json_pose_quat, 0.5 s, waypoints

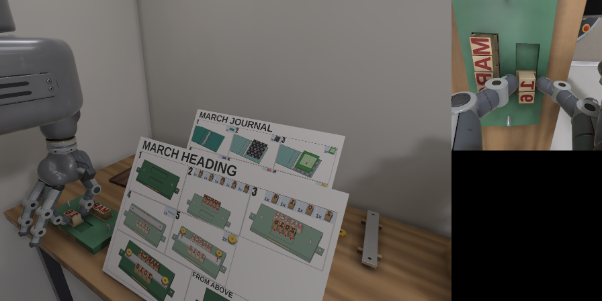R 229 221 846, -9 -1 -100, -100 -1 9, 24, tips 0 -24 175, 30 100 174, 0 23 178, -30 97 175. Base. Camera -3 -373 1265, 78 47 -42, 52 -85 2
{"arm": {"position": [0.229, 0.221, 0.846], "rotation": [0.036, 0.709, -0.704, -0.030], "gripper": 0.024, "thumb": [0.000, -0.024, 0.175], "index": [0.030, 0.100, 0.174], "middle": [0.000, 0.023, 0.178], "ring": [-0.030, 0.097, 0.175]}, "base": [0.000, 0.000, 0.000]}

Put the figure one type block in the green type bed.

{"arm": {"position": [0.230, 0.221, 0.846], "gripper": 0.034, "thumb": [0.000, -0.033, 0.176], "index": [0.030, 0.124, 0.157], "middle": [0.000, 0.025, 0.178], "ring": [-0.030, 0.123, 0.157]}}
